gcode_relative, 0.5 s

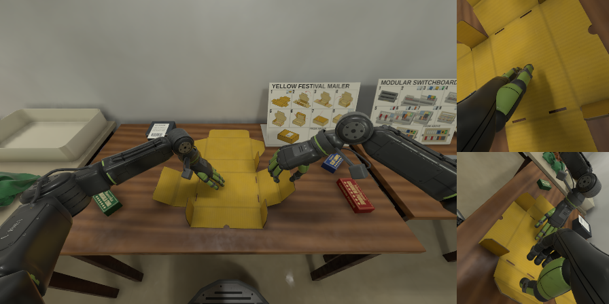R 410 -174 163, 8 0 -100, 3 100 0, 30, tips 15 24 125, 21 69 126, 3 70 125, -13 70 121, -27 72 109. L 471 120 33, -8 38 -92, -23 89 39, 30, tips 55 -104 74, 27 -143 97, 4 -154 102, -17 -142 101, -39 -120 88. Base. Head 0 45. Camera 103 -1 584, 71 0 -71, 0 -100 0

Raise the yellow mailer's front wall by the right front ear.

T1 G91 G1 X-39.8 Y43.1 Z-46.7 A-9.4 B-4.8 C0.8 S30.8
T2 G91 G1 X0.0 Y0.9 Z-0.2 A0.0 B0.0 C0.0 S27.0
T2 M100 (middle) 0.6 1.0 -0.8
